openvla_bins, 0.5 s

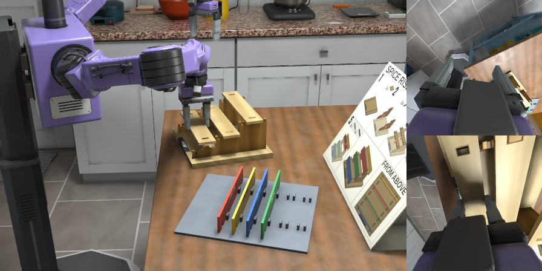R -19 -36 1546, 2 91 41, 97 -12 22, 48. L 6 -365 1881, 2 91 42, 78 24 -58, 94. Base. Camera 689, -2 -91 -41

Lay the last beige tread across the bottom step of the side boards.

128 133 131 128 128 128 104 128 128 128 128 128 128 255 128 128 128
